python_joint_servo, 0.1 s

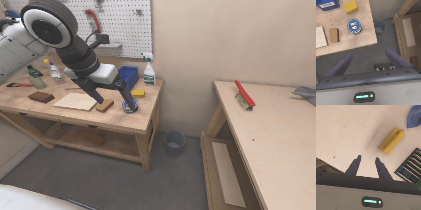R joints 82 97 -62 113 92 -101 80, 344 -508 1075, 14 -9 -99, -90 -43 -9, 56. L joints 93 63 -63 126 93 -105 62, 407 261 1119, 31 0 -95, 0 -100 0, 128. Torso joints 401. Base. Head 15 41. Camera 151 23 1378, 73 20 -65, 27 -96 0
right.servo_j([1.423, 1.699, -1.087, 1.969, 1.597, -1.765, 1.393])
right.gripper.move(0.056)
left.servo_j([1.622, 1.092, -1.095, 2.202, 1.618, -1.836, 1.088])
left.gripper.move(0.128)
torso.move(0.401)
base.move(0.000, 0.000, 0.000)
head.move(0.270, 0.713)

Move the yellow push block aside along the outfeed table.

right.servo_j([1.448, 1.743, -1.157, 1.828, 1.572, -1.762, 1.451])
left.servo_j([1.623, 1.091, -1.095, 2.202, 1.618, -1.837, 1.088])
